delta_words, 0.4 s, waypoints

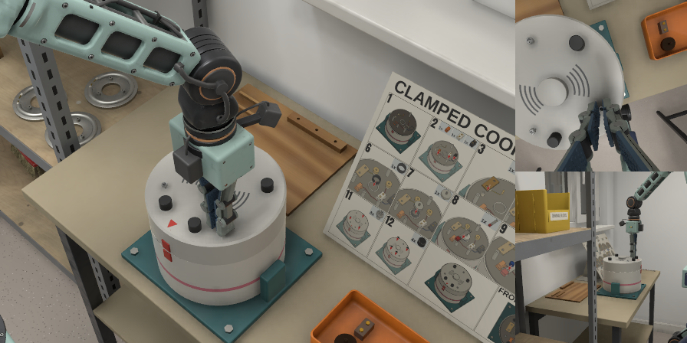R -69 833 641, 0 100 0, 69 0 -73, 8. Base. Camera 1754, -1 75 66, 100 2 0

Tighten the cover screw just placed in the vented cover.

R left 1 near 1 tipnear 1 ccw 29 open 15 B500500500
